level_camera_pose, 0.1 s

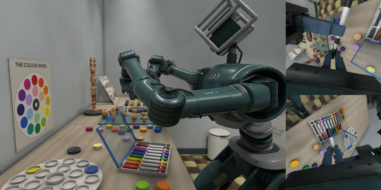R 27 115 835, -22 77 -60, -28 -64 -72, 11. L -44 116 853, 6 75 66, -26 65 -72, 14. Base. Camera 331, 0 13 99, 100 -1 0
R507529459478577440472436428011 L489529463506575566474565428014 B500500500

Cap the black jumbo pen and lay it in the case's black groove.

R505529460478577440472436428000 L491529463506575566473565428000
